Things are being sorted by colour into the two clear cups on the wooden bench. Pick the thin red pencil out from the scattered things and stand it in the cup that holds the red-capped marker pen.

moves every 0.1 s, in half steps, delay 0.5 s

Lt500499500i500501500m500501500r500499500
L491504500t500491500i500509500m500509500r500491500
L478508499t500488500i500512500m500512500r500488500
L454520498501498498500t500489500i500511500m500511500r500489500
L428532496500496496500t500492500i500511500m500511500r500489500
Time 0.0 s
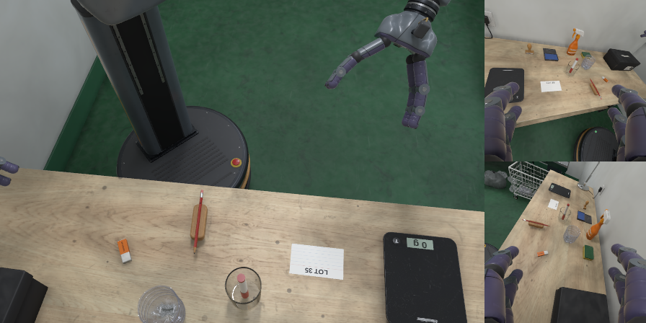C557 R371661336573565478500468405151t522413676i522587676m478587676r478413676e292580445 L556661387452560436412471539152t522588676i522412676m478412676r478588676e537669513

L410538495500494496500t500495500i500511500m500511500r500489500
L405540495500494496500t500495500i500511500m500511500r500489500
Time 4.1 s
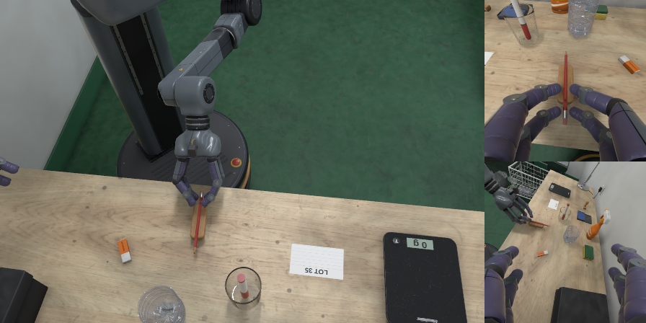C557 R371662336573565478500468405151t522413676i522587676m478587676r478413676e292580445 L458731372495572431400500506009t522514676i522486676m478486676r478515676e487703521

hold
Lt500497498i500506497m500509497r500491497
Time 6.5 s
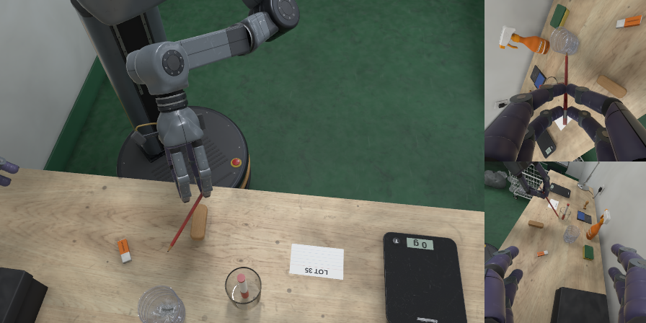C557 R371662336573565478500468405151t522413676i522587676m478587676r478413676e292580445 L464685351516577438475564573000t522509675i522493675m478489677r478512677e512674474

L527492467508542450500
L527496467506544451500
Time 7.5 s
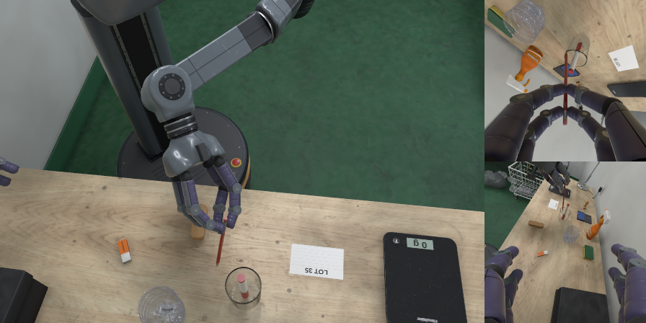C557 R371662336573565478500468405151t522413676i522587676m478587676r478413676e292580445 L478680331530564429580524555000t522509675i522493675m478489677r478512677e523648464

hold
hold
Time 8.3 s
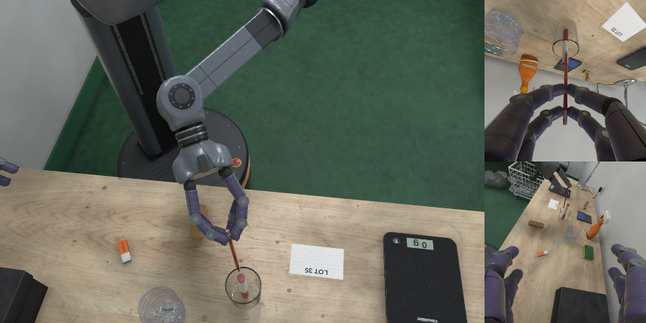C557 R371662336573565478500468405151t522413676i522587676m478587676r478413676e292580445 L481682328529559424594500535000t522509675i522493675m478489677r478512677e527642464

L500562500
L500558500
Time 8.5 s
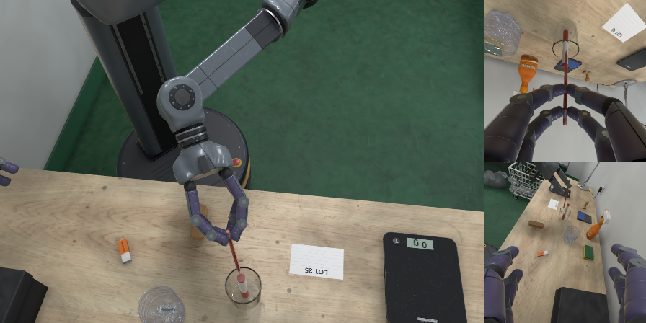C557 R371662336573565478500468405151t522413676i522587676m478587676r478413676e292580445 L481684328529559425593500536000t522509675i522493675m478489677r478512677e526643464

L503554499e493516501
L500544500
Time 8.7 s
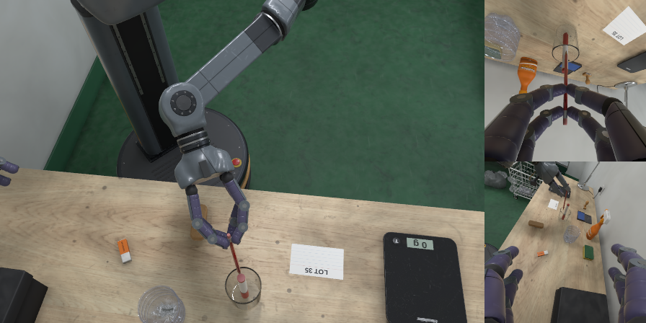C557 R371662336573565478500468405151t522413676i522587676m478587676r478413676e292580445 L481690328529559425593500536000t522509675i522493675m478489677r478512677e525645465

L501532498
L500522500
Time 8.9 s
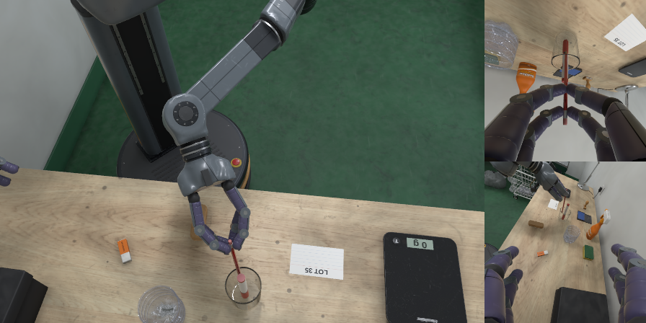C557 R371662336573565478500468405151t522413676i522587676m478587676r478413676e292580445 L481697327529559425593500536000t522509675i522493675m478489677r478512677e524649465

L502512501
hold
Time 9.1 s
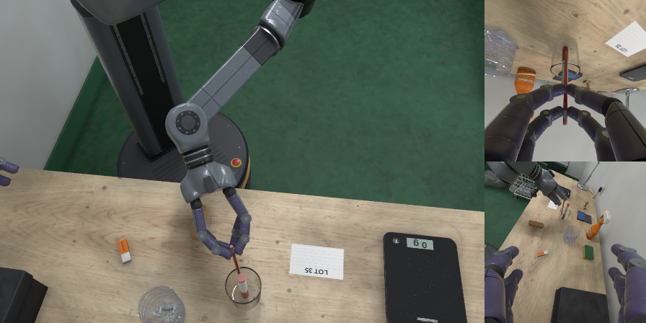C557 R371662336573565478500468405151t522413676i522587676m478587676r478413676e292580445 L481703327529559425593500536000t522509675i522493675m478489677r478512677e523651465

L499504502
L500504500
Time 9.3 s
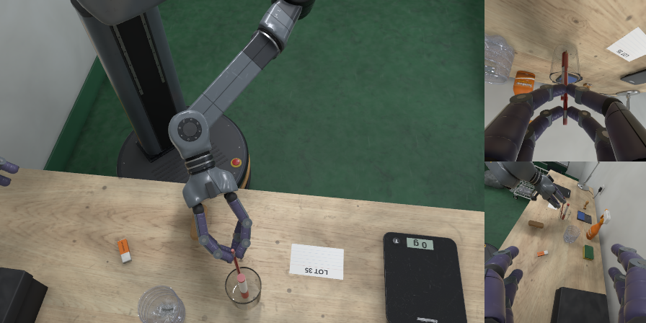C557 R371662336573565478500468405151t522413676i522587676m478587676r478413676e292580445 L481707327529559424593500536000t522509675i522493675m478489677r478512677e522652465

hold
Li500503498m500506497r500494497
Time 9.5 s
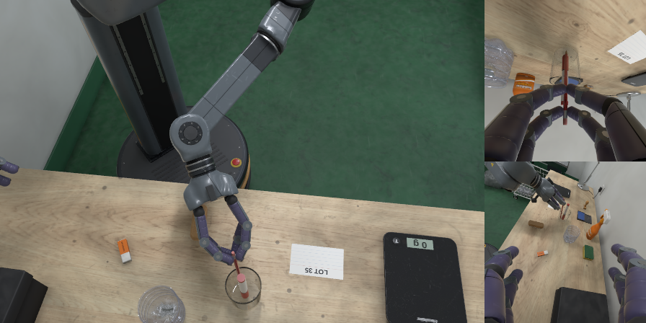C557 R371662336573565478500468405151t522413676i522587676m478587676r478413676e292580445 L481708327529559424593500535000t522509675i522493675m478489677r478512677e522653465

L502502501t500506501i500494500m500498499r500502499
Lt500520501i500479501m500483500r500517500
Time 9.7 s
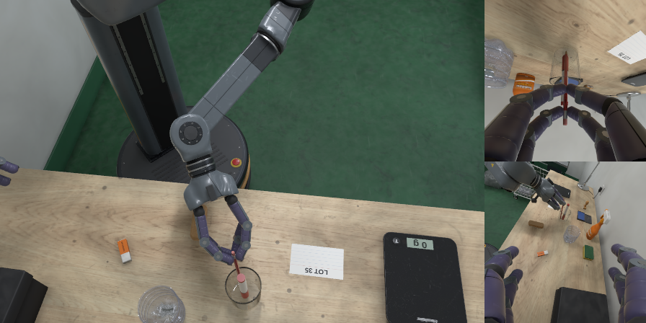C557 R371661336573565478500468405151t522413676i522587676m478587676r478413676e292580445 L481708327529559424593500536000t522509675i522493675m478489677r478512677e522653465

Lt500523501i500470501m500473500r500526500
L499498502t500524500i500473501m500474500r500525500
hold
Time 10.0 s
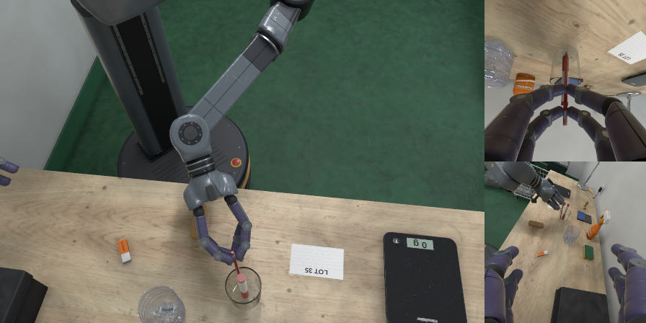C557 R371662336573565478500468405151t522413676i522587676m478587676r478413676e292580445 L481708327529558424594500535000t522509675i522493675m478489677r478512677e522653465

L498494504
L496490512
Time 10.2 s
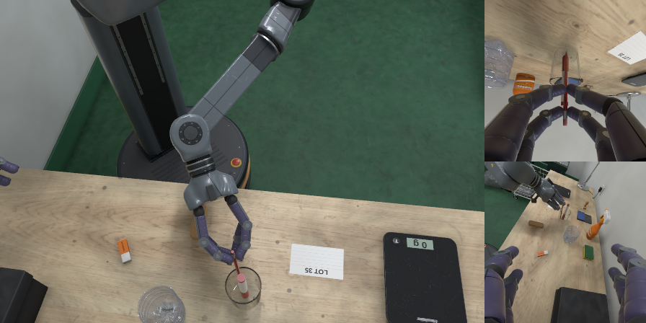C557 R371662336573565478500468405151t522413676i522587676m478587676r478413676e292580445 L481708327529559424593500535002t522512676i522491675m478488676r478513676e522653465

L492482523
L488472536
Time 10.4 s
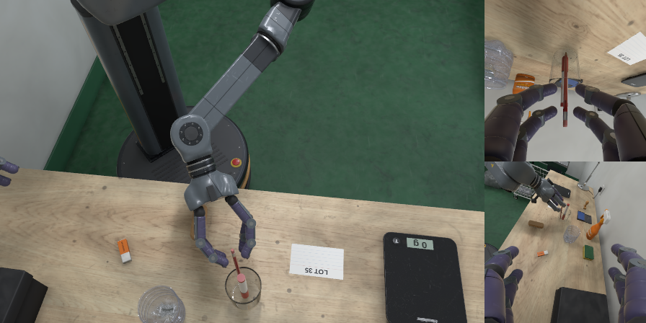C557 R371662336573565478500468405151t522413676i522587676m478587676r478413676e292580445 L482709327529559424593500536038t522529677i522472676m478472677r478529677e522653465

L484462548
L478454559e525486520
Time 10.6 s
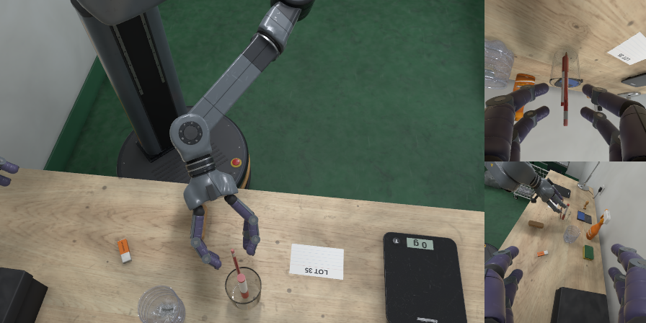C557 R371662336573565478500468405151t522413676i522587676m478587676r478413676e292580445 L481708328529559424593500535059t522539676i522461676m478461676r478539676e522653465

L476452562e527482521
L479456557
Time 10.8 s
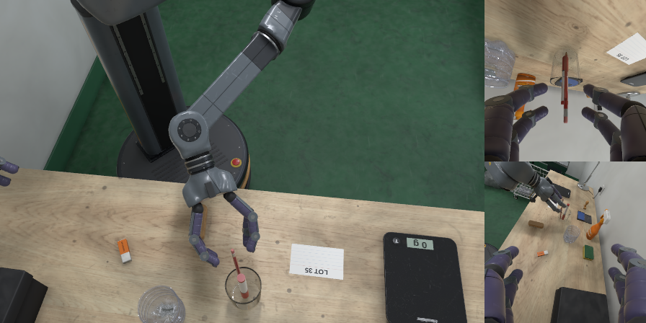C557 R371662335573565478500468405151t522413676i522587676m478587676r478413676e292580445 L480706330529559424594500535060t522539676i522461676m478460676r478540676e524652467

L483466545
L489478530
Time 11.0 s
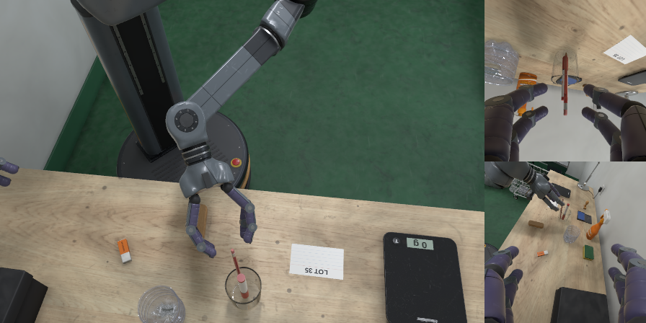C557 R371662336573565478500468405151t522413676i522587676m478587676r478413676e292580445 L478702335529559424594500535060t522539676i522461676m478460676r478540676e526652469

L493486517
hold
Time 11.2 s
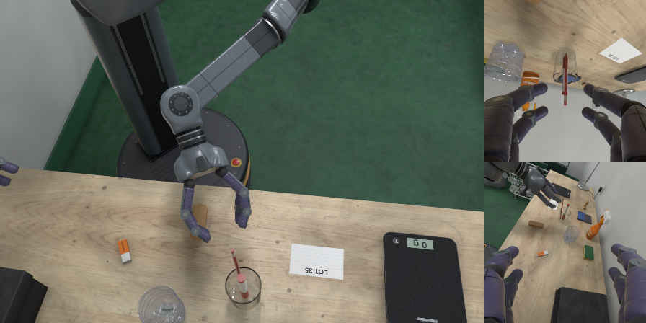C557 R371662336573565478500468405151t522413676i522587676m478587676r478413676e292580445 L476697342528559424594500535060t522539676i522461676m478460676r478540676e529650471

hold
L500500500
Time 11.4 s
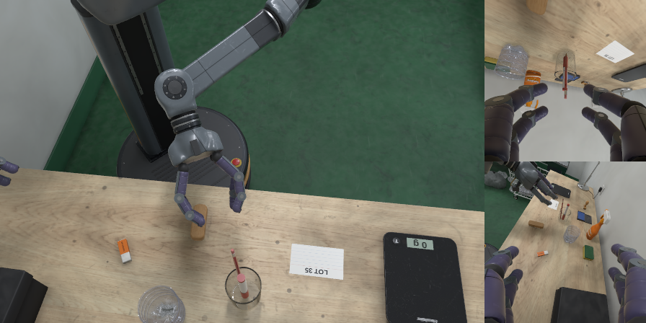C557 R371662336573565478500468405151t522413676i522587676m478587676r478413676e292580445 L474693348528559424594500535060t522539676i522461676m478460676r478540676e531649473

hold
hold
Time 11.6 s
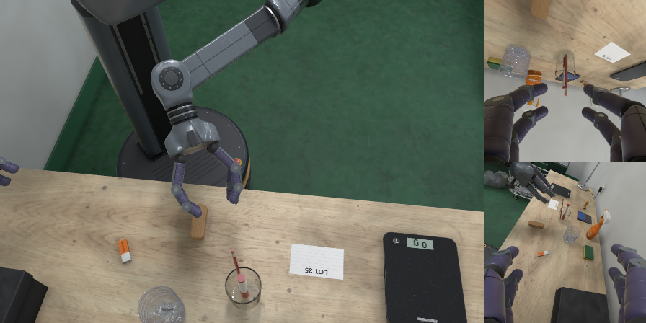C557 R371662336573565478500468405151t522413676i522587676m478587676r478413676e292580445 L473691350529559424594500535060t522539676i522461676m478460676r478540676e532649474

hold
hold
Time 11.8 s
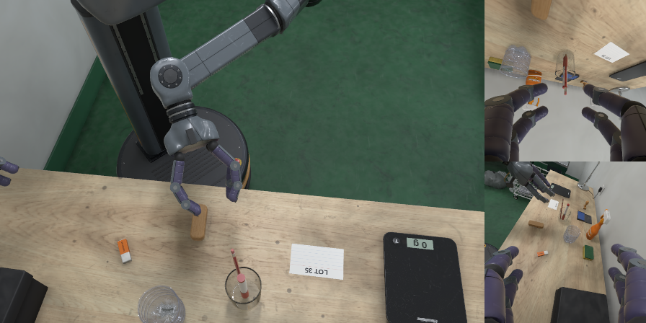C557 R371662336573565478500468405151t522413676i522587676m478587676r478413676e292580445 L473691350529559424594500535060t522539676i522461676m478460676r478540676e532649474

hold
hold
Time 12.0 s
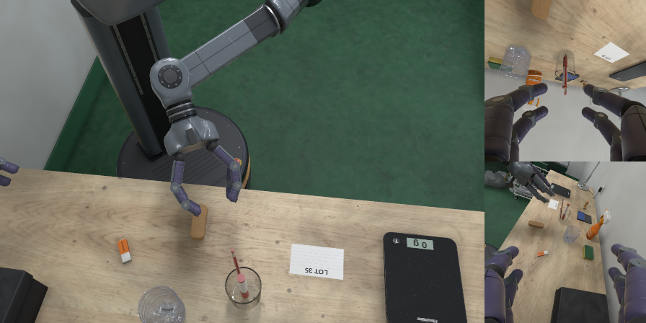C557 R371662336573565478500468405151t522413676i522587676m478587676r478413676e292580445 L473691350529559424593500536060t522539676i522461676m478460676r478540676e532649474

hold
hold
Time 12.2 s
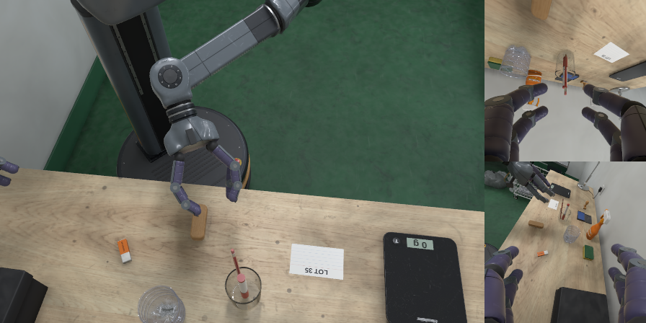C557 R371662336573565478500468405151t522413676i522587676m478587676r478413676e292580445 L473691350529559424593500536060t522539676i522461676m478460676r478540676e532649474

hold
hold
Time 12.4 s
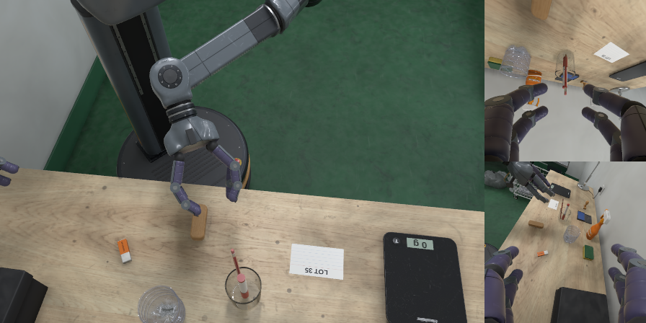C557 R371662336573565478500468405151t522413676i522587676m478587676r478413676e292580445 L473691350529559424593500536060t522539676i522461676m478460676r478540676e532649474

done
